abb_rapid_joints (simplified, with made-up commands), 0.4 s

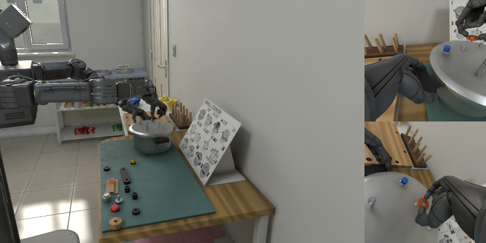R joints 92 27 -102 75 78 -47 29, 654 -76 152, -1 0 -100, 90 44 -1, 12, tips 14 22 91, 15 55 92, 5 38 54, -9 35 48, -18 34 44. L joints 90 35 -118 90 44 -16 108, 610 54 90, 0 -64 -77, -100 -1 1, 59, tips 13 -10 105, 18 -82 105, 3 -83 105, -11 -79 102, -23 -79 90. Torso joints 711. Base. Camera 184 -1386 624, 40 86 -33, 91 -42 0
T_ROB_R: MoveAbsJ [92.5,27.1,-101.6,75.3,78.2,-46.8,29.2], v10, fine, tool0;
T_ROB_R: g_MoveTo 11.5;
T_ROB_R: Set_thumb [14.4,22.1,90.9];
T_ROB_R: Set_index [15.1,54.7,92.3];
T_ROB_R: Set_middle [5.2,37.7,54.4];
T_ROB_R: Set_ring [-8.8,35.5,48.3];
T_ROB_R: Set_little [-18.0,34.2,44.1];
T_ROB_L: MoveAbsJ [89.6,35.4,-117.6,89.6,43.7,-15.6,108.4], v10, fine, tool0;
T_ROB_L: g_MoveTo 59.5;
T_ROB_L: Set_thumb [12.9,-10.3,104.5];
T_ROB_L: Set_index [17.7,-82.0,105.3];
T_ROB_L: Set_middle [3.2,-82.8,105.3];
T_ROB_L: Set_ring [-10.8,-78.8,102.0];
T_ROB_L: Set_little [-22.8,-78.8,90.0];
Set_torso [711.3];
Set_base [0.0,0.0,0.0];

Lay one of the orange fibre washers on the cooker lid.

T_ROB_R: MoveAbsJ [90.1,25.1,-101.8,72.2,76.6,-44.5,29.0], v60, fine, tool0;
T_ROB_R: g_MoveTo 0.0;
T_ROB_R: Set_thumb [14.9,24.9,89.1];
T_ROB_R: Set_index [15.8,49.5,90.3];
T_ROB_R: Set_middle [5.2,37.7,54.3];
T_ROB_R: Set_ring [-9.0,35.6,48.0];
T_ROB_R: Set_little [-17.8,34.2,44.1];
T_ROB_L: MoveAbsJ [89.6,35.5,-117.5,89.6,43.6,-15.6,108.4], v10, fine, tool0;
T_ROB_L: g_MoveTo 46.3;
T_ROB_L: Set_thumb [12.9,-13.8,104.5];
T_ROB_L: Set_index [17.7,-79.3,106.3];
T_ROB_L: Set_middle [3.2,-83.8,105.3];
T_ROB_L: Set_ring [-9.9,-77.7,102.0];
T_ROB_L: Set_little [-22.7,-78.9,89.9];
Set_base [0.0,0.2,0.0];
